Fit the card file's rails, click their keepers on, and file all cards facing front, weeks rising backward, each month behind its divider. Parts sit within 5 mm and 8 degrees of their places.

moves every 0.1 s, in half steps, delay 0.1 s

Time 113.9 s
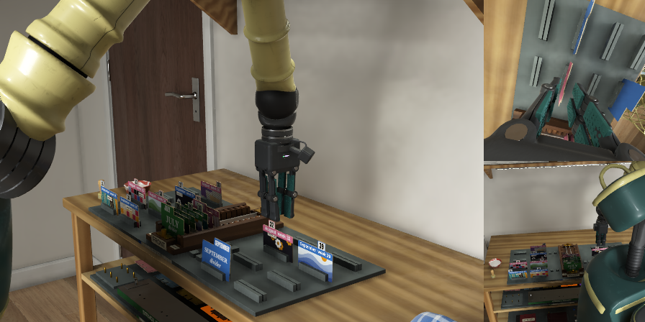C513 R517604586500600500418500443024e494449518

R500508500
R500518500
R498524501
R498522501
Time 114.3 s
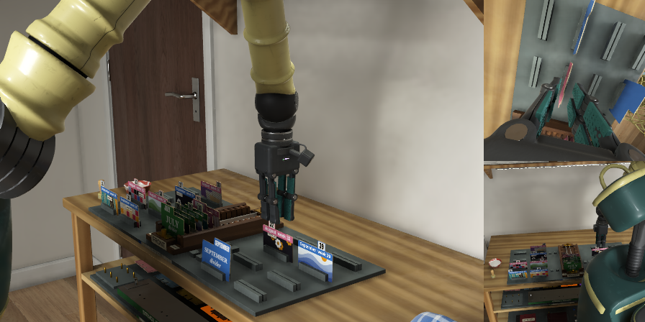C513 R517606585500600500418500443024e495450520

R500518500
R500512500
R500506500
hold
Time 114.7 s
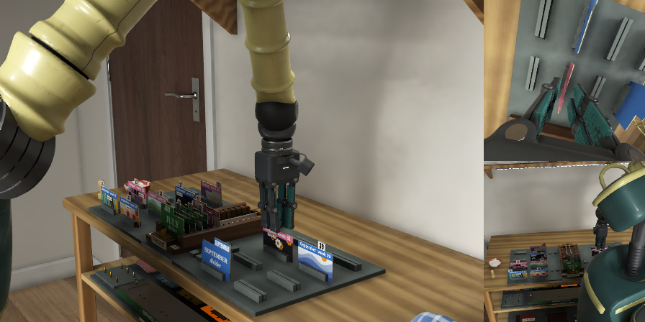C513 R517610586500600500418500443024e496452523

hold
R497500499500500500476
hold
hold
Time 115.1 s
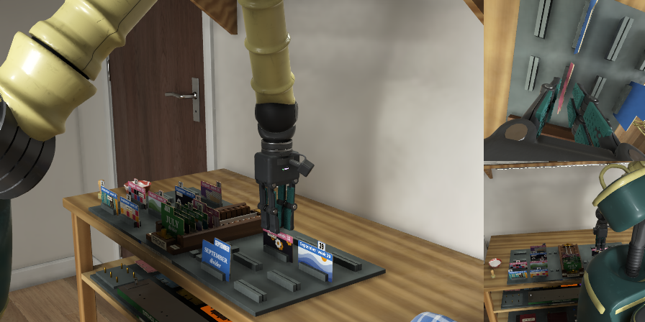C513 R517610585500600500418500443019e496452523

R500498500
hold
hold
R500488500
R500468500
